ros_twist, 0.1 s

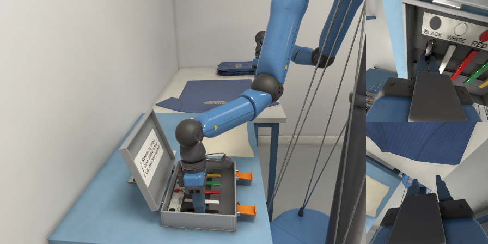R 480 -201 132, 0 0 -100, 0 -100 0, 45. L 55 652 34, -17 5 -98, 65 -75 -15, 13. Base. Camera -414 1058 579, 72 -56 -41, -64 -77 -7

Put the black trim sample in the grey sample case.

right_twist: {linear: {x: 0.000, y: 0.000, z: 0.000}, angular: {x: 0.00, y: 0.00, z: 0.00}}
right_gripper: {position: 0.045}
left_twist: {linear: {x: -0.003, y: -0.003, z: -0.022}, angular: {x: 0.00, y: 0.00, z: 0.00}}
left_gripper: {position: 0.007}
cmd_vel: {linear: {x: 0.000, y: 0.000}, angular: {z: 0.00}}
